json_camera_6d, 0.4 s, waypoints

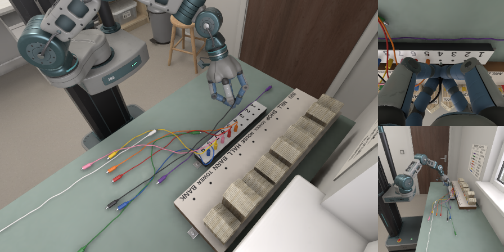R 147 -83 748, 34 80 50, 93 -24 -27, 6, tips 0 -10 153, 8 0 152, 0 15 155, -16 0 156. Camera 1404, -5 -60 -80
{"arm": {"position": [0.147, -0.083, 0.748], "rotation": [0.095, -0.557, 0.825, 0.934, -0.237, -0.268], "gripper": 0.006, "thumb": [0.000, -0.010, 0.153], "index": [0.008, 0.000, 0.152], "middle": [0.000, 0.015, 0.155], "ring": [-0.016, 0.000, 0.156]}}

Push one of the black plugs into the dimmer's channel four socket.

{"arm": {"position": [0.174, -0.045, 0.749], "rotation": [0.075, -0.529, 0.845, 0.927, -0.276, -0.255], "gripper": 0.000, "thumb": [0.000, 0.002, 0.145], "index": [-0.011, 0.000, 0.138], "middle": [0.000, -0.012, 0.137], "ring": [0.013, 0.000, 0.136]}}
